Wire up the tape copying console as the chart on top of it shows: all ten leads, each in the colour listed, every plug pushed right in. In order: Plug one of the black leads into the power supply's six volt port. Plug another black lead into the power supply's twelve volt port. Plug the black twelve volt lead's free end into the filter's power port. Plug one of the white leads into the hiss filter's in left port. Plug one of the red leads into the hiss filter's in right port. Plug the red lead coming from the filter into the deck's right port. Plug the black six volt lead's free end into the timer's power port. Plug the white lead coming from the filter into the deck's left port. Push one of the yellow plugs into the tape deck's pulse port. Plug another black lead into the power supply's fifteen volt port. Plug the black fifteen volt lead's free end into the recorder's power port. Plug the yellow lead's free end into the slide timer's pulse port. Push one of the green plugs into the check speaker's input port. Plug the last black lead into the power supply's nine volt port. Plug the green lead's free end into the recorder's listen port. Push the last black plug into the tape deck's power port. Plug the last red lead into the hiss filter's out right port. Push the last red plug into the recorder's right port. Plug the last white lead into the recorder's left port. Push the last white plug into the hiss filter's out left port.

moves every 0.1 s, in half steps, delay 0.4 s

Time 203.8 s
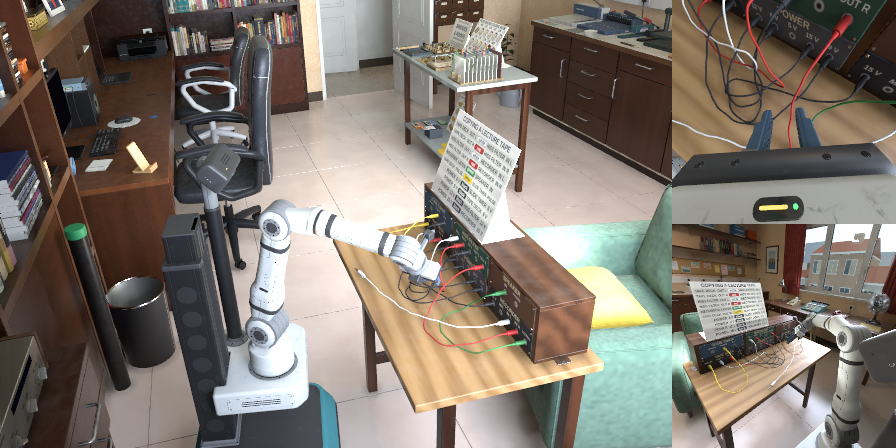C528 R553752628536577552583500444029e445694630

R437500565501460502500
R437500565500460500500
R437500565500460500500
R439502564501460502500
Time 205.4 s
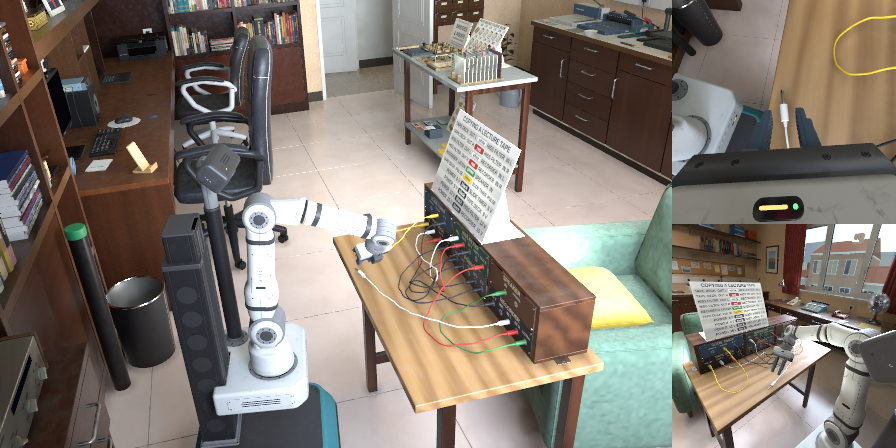C528 R503763678470577557589500546029e431692638

R495534512
R494550515
R496552511
R498546504
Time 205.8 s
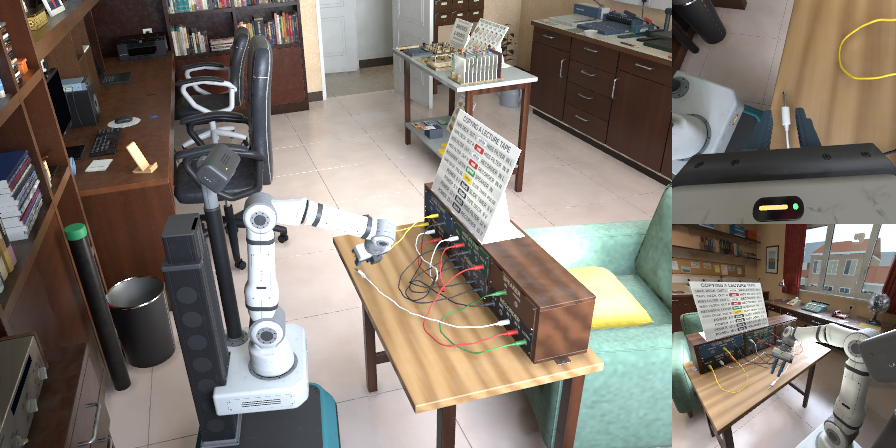C528 R503764679469577556588500548029e431692638

R498532501
R500516500
R500506500
hold
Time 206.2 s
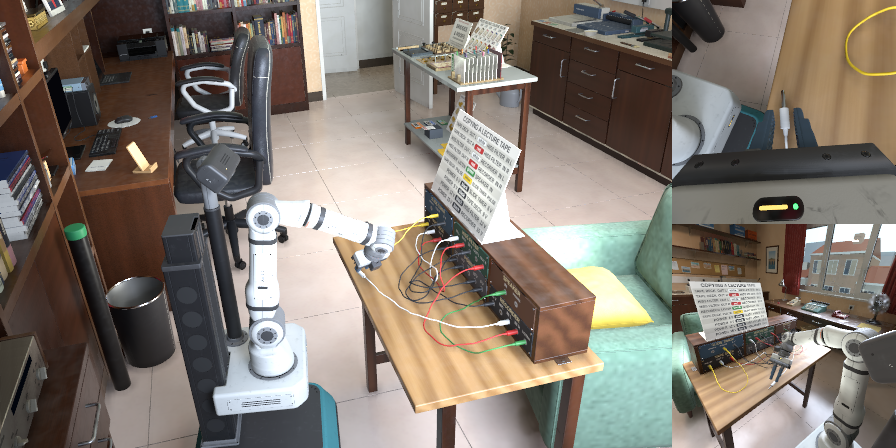C528 R502773681469577556588500548024e434692639

R500500500500500500476
hold
hold
hold
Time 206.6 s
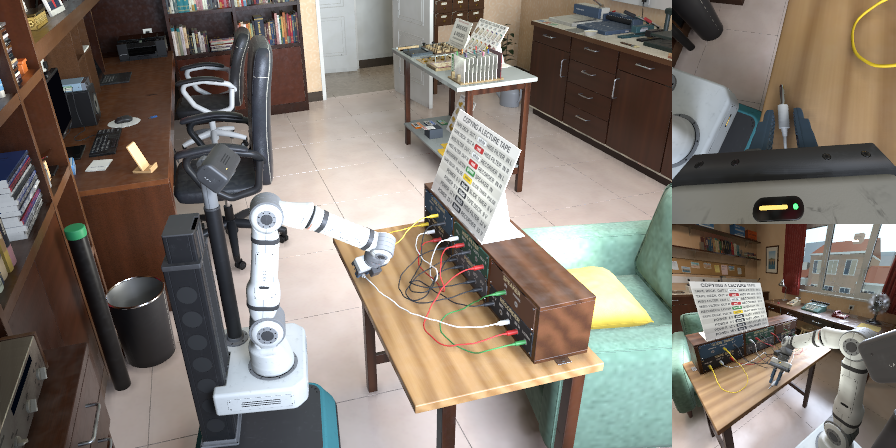C528 R501778681469577556588500548024e435693639

hold
hold
hold
hold
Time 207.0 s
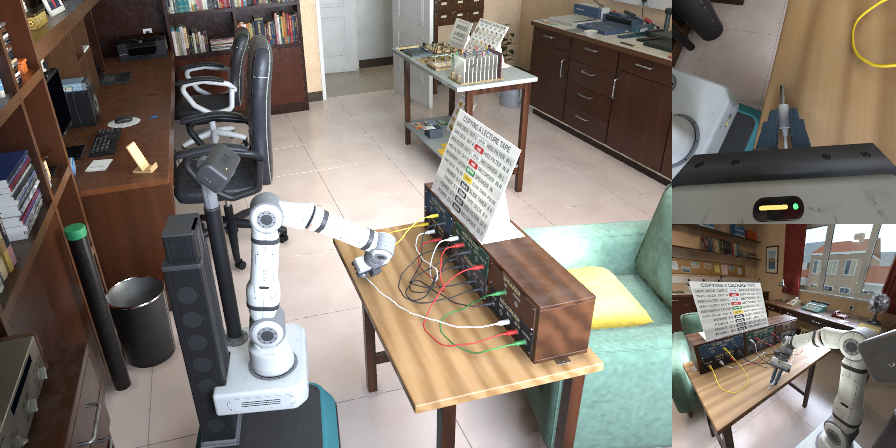C528 R502778681469577556588500548013e435693639

R502474499
R505450496500502500500
R520430489500514500500
R537428485500528500500
R545436479500536500500
R548454476501540502500
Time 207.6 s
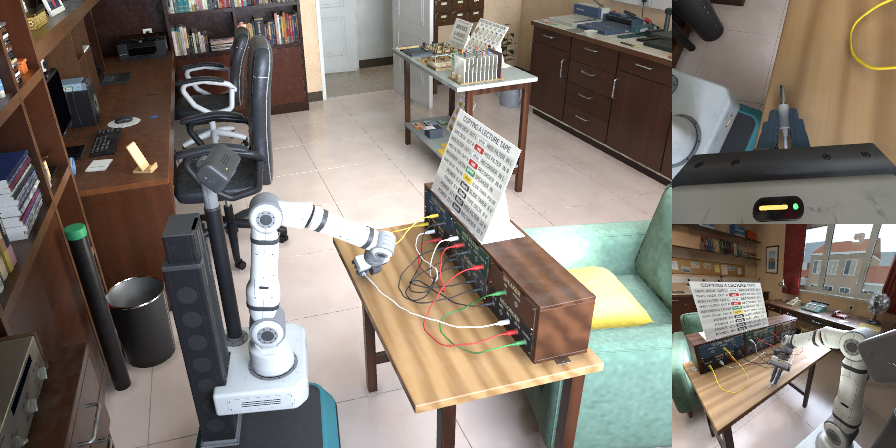C528 R502774681469577556588500548013e435693639

R546472475501540502500
R542484473500540500500
R541490471499540498500
R541490471499540498500
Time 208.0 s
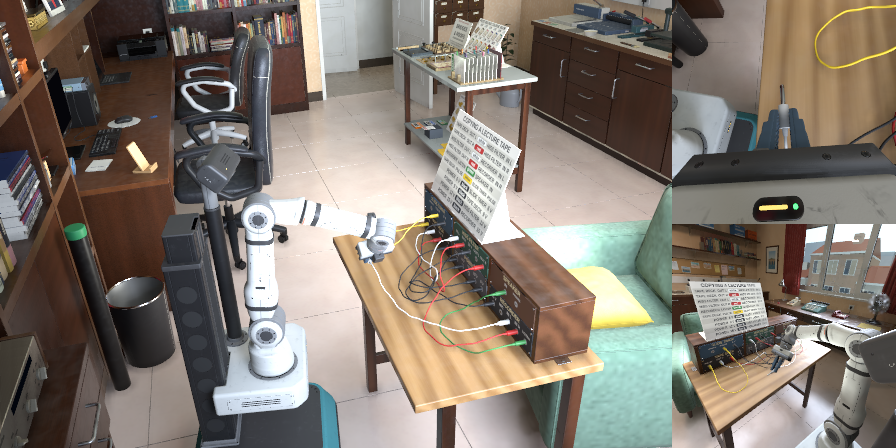C528 R509761678481577561595500530013e430692638

R541490471500540500500
R541490471500540500500
R543490470500540500500
R541490468500542500500
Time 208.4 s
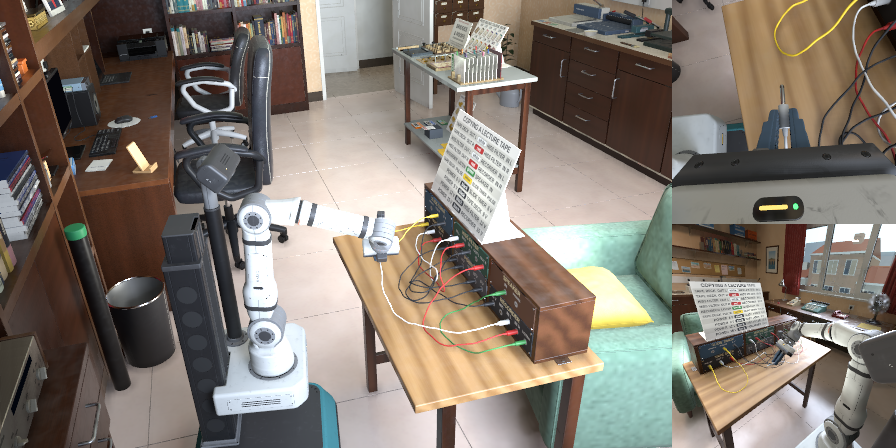C528 R518758672499577564600500501013e428692638

R540490467500542500500
R540490470499540498500
R541490468499540498500
R540490467500540500500
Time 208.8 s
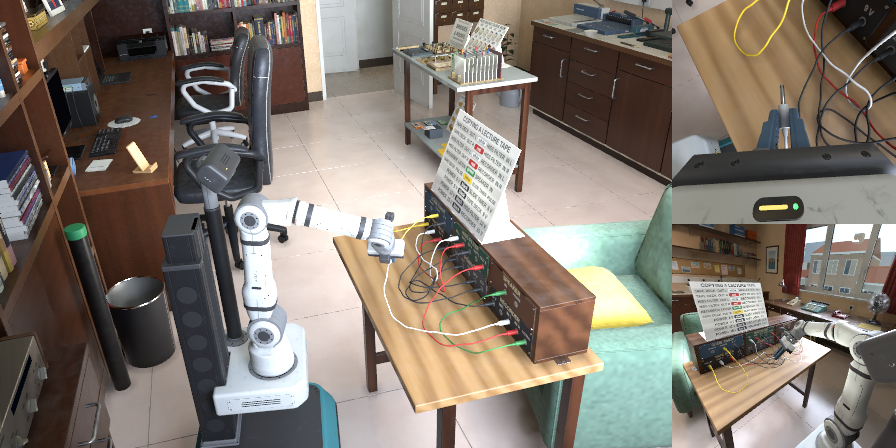C528 R527756666517577562596501473013e426692638

R540490467500540500500
R540490467500540500500
R537490467500540500500
R539490465500540500500
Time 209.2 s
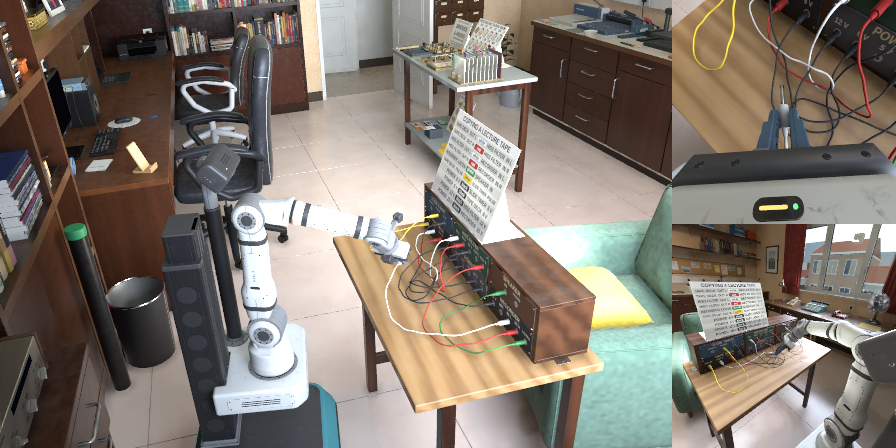C528 R535754659534577554584501446013e424692638

R546490467497540500500
R555488470497542500500
R575488474500540500500
R593488480500540500500
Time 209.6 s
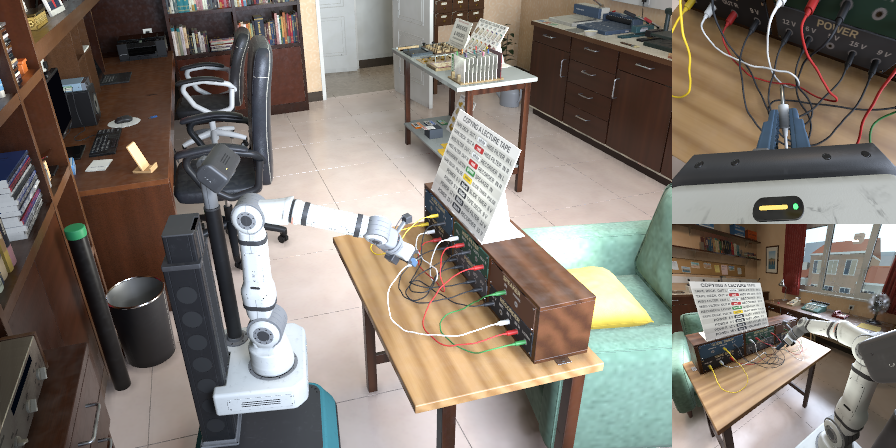C528 R544752652547577542566501425013e424692638

R604490487500536500500
R600492492499530498500
R581500498500518497500
R556508505502508499500
